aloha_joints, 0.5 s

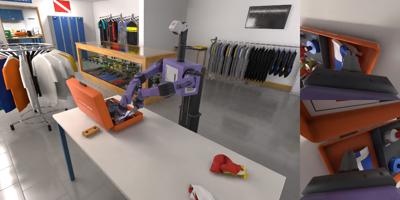R joints 71 -6 91 50 -104 -102 -102, 620 5 77, 37 -31 -88, 18 -90 40, 2. L joints 89 19 65 105 -98 -51 127, 432 -67 78, 18 -39 -90, -26 87 -42, 2. Torso joints 825. Base. Camera 849 1185 776, -37 -83 -41, -92 40 2
[1.562, 0.335, 1.139, 1.836, -1.714, -0.884, 2.217, 0.02, 1.238, -0.098, 1.580, 0.868, -1.807, -1.774, -1.786, 0.03, 0.825, 0.000, 0.000, 0.000]

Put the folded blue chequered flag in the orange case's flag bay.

[1.557, 0.350, 1.128, 1.848, -1.733, -0.875, 2.220, 0.05, 1.232, -0.114, 1.572, 0.849, -1.814, -1.751, -1.795, 0.02, 0.825, 0.000, 0.000, 0.000]
